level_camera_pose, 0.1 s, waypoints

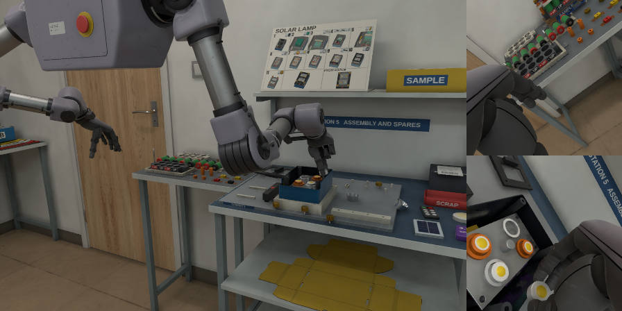R 277 318 1088, 29 96 -1, 22 -6 97, 18, tips 14 29 124, 22 61 125, 5 62 125, -12 43 55, -28 40 51. L -478 273 1255, 0 100 0, -48 0 -88, 96, tips 15 12 123, 26 -105 124, 5 -106 125, -16 -106 122, -40 -102 103. Base. Camera 451, -1 23 97, 100 3 0
R569579522529596499522494597018t500500500i500500500m500500500r500500500l500500500 L380568564500600500452500412096t500500500i500500500m500500500r500500500l500500500 B500500500

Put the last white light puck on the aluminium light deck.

R567580530518598495545497589003t501511497i499493498m500496498 B499500500
